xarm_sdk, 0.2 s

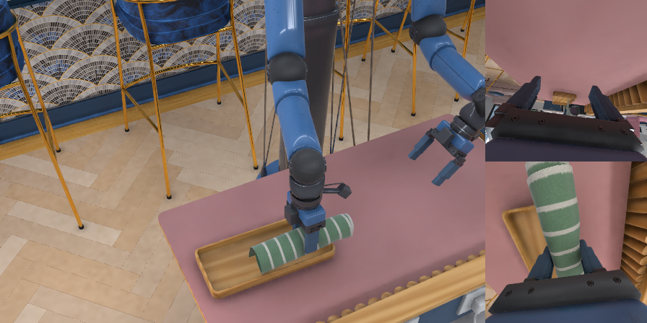R 609 -372 97, 8 0 -100, 100 4 8, 49. L 513 23 91, 2 -64 -77, 100 3 0, 94. Base. Camera 1365 -815 1201, -67 26 -70, 37 93 -1
right.set_servo_cartesian([609.2, -372.0, 96.9, 175.7, -0.1, 92.0])
right.set_gripper_position(447)
left.set_servo_cartesian([513.4, 23.2, 91.2, 179.8, 39.8, 91.6])
left.set_gripper_position(847)
base.move(0.0, 0.0, 0.0)

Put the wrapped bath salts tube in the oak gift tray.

right.set_servo_cartesian([605.5, -411.8, 94.9, 175.7, 0.1, 92.0])
right.set_gripper_position(362)
left.set_servo_cartesian([513.3, 23.3, 91.2, 179.7, 39.8, 91.6])
base.move(0.1, 0.1, 0.0)
